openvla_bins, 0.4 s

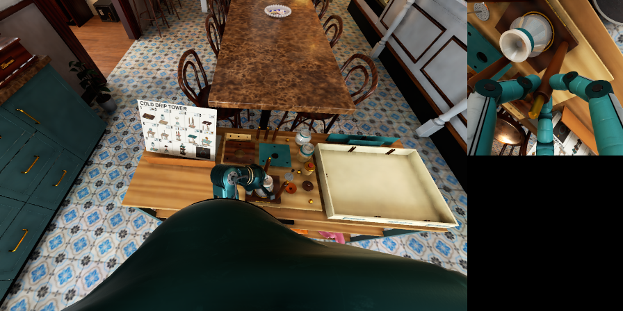R 79 108 700, 16 30 94, -96 27 8, 14, tips 0 -15 150, 13 7 151, -13 8 151. Base. Head -11 59. Camera 869, 0 -52 -85

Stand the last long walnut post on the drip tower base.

128 131 133 128 128 128 34 128 128 128 128 128 128 128 128 128 128 128 128 128 128
